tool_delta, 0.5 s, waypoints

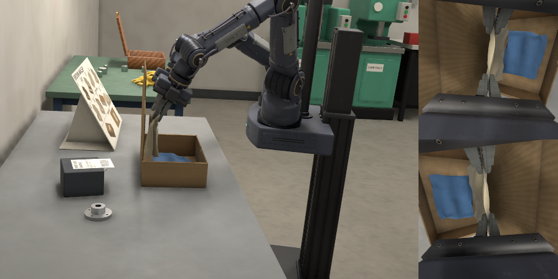R -141 397 1650, -41 89 -19, -89 -43 -12, 4. L -127 397 1545, -44 89 8, 89 43 13, 4. Base. Camera 1392, 2 28 96, 100 -8 0

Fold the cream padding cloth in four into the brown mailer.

R490465558503500500502 L494535558497500500502 B500500500
